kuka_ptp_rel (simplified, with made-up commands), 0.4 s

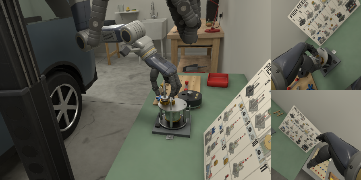R joints 93 49 -53 120 60 -100 1, 369 -393 1248, 0 0 -100, 100 0 0, 96, tips 15 -12 123, 21 106 124, 4 106 125, -13 107 122, -28 104 102. L joints 38 6 -78 94 -5 -58 17, 414 -19 981, 2 -1 -100, -90 44 -2, 35, tips 15 -22 124, 23 -72 125, 6 -72 126, -9 -41 66, -22 -39 59. Torso joints 818. Base. Camera 389 -649 1288, -11 90 -42, 99 8 -8

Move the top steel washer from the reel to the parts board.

L: PTP_REL {A1 0.49, A2 -0.74, A3 0.10, A4 -1.59, A5 -0.38, A6 1.83, A7 -0.57}
L: GRIP(34.9)
